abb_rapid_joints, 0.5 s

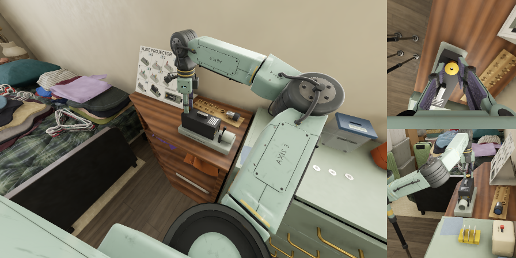R joints 26 113 -80 96 -65 97 -27, 668 216 967, 0 0 -100, 98 18 0, 27. Torso joints 591. Camera 231 27 1321, 65 24 -72, 34 -94 0
MoveAbsJ [26.4,113.2,-80.1,96.2,-65.5,96.6,-27.3], vmax, fine, tool0;
g_MoveTo 27.2;
Set_torso [590.9];

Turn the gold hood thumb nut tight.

MoveAbsJ [26.7,113.3,-80.0,96.3,-65.5,96.4,36.8], vmax, fine, tool0;
g_MoveTo 0.3;
Set_torso [590.0];
